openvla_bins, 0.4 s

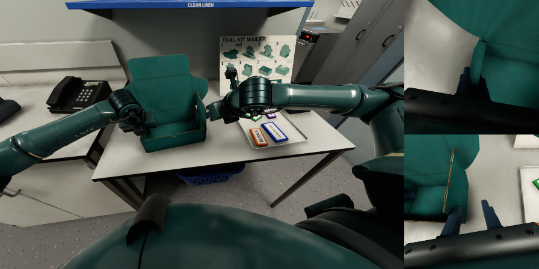R 43 -75 480, -32 3 95, 89 -33 31, 40. L -229 -12 556, -11 33 94, 97 -17 17, 9. Base. Head -17 46. Camera 416, 0 -69 -72

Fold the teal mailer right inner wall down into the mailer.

126 128 128 127 129 128 92 128 128 128 127 127 129 15 128 128 128 128 128
